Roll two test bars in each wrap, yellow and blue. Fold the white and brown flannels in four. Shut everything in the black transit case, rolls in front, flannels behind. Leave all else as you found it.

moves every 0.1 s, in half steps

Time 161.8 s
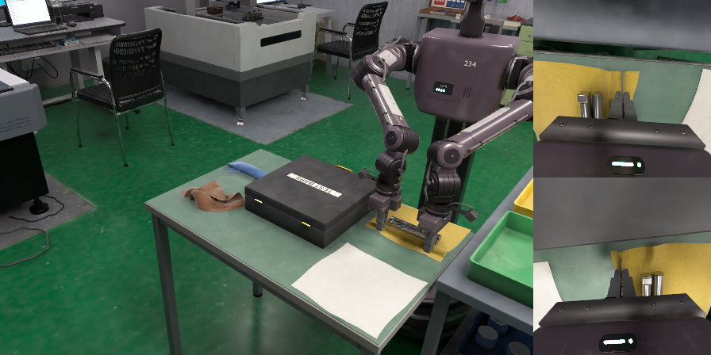C528 R592694532500600500567501574002e585592600 L620694506500600499433499426002e682591536

hold
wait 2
R502498506498500501500 L503496503499500503500
R502492506495500504500 L505490503496500506500
R502486506492500507500 L505484503492500507500
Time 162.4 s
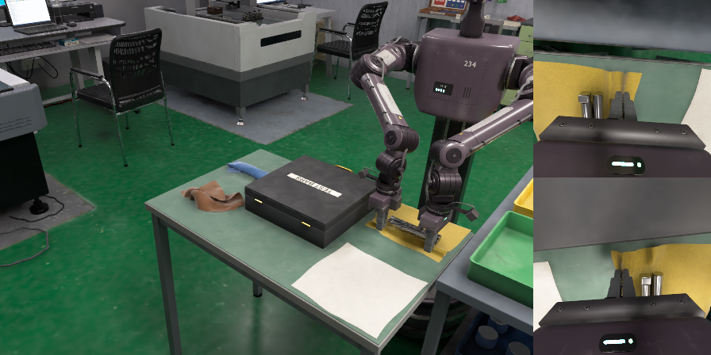C528 R592693532499600498567503574002e583591601 L621693506498600498433497426002e684590535

R504480505490500509500 L506480504490498507500
R502480508490500509500 L504480505490500509500
R502482508489500510500 L504482505490500509500
R504482507489500512500 L506482506489500510500
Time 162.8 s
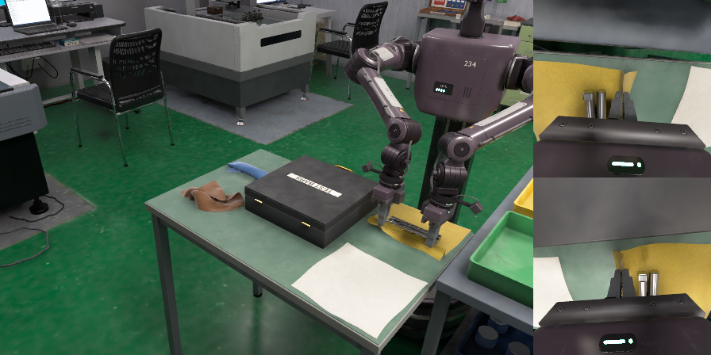C528 R592689533492599490566513574002e579587604 L621689507491599491434487426002e692586532

R505482509489500512500 L507482508487500511500
R507482510487500511500 L509484510487500511500
R510484511485500511500 L510484511485500513500
R509486514485500513500 L511484513485500513500
